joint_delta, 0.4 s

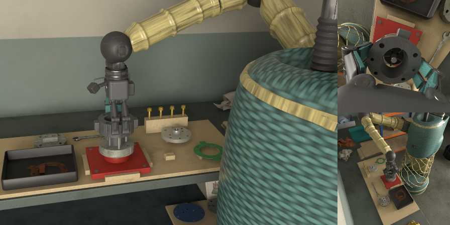R joints 120 28 63 113 111 70 12, 640 -6 140, 0 1 -100, 89 -46 0, 102. Torso joints 552. Base. Camera -247 658 642, 66 -65 -38, -69 -72 3

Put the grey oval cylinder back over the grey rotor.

R496499496502493494503490 B500500500
